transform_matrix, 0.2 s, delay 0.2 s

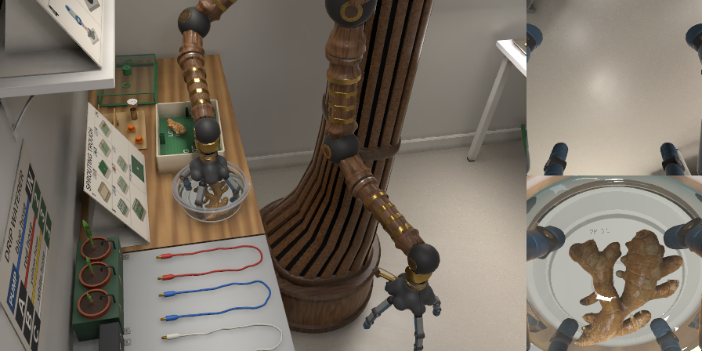R 451 154 802, 0 0 -100, -86 51 0, 138, tips 0 -79 179, 79 0 179, 0 79 178, -79 0 179. L -43 679 715, 0 0 -100, 0 -100 0, 195, tips 0 110 179, 110 0 179, 0 -110 179, -110 0 179. Base. Camera 586 1460 2138, -17 -71 -69, -98 21 2
right matrix: -0.511 -0.859 0.001 0.451 -0.859 0.511 -0.002 0.154 0.001 -0.002 -1.000 0.802; gripper: 0.138; thumb: 0.000 -0.079 0.179; index: 0.079 0.000 0.179; middle: 0.000 0.079 0.178; ring: -0.079 0.000 0.179
left matrix: 1.000 0.000 -0.002 -0.043 0.000 -1.000 0.000 0.679 -0.002 0.000 -1.000 0.715; gripper: 0.195; thumb: 0.000 0.110 0.179; index: 0.110 0.000 0.179; middle: 0.000 -0.110 0.179; ring: -0.110 0.000 0.179
base: 0.000 0.000 0.000

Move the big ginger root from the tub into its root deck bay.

right matrix: -0.511 -0.860 0.001 0.451 -0.860 0.511 -0.002 0.155 0.001 -0.002 -1.000 0.801; gripper: 0.109; thumb: 0.000 -0.069 0.179; index: 0.068 0.000 0.178; middle: 0.000 0.067 0.178; ring: -0.067 0.000 0.178
left matrix: 1.000 0.000 -0.002 -0.043 0.000 -1.000 0.001 0.679 -0.002 -0.001 -1.000 0.715
